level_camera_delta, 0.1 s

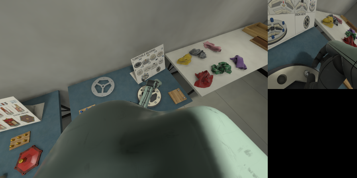R 219 859 474, 1 100 0, 72 -1 69, 11, tips 22 34 128, 24 75 131, 8 53 80, -14 50 71. Base. Camera 1678, 0 89 46, 100 0 0

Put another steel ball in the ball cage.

R539492496500501500504t500499500i499504500m500500507r500499506 B500500500
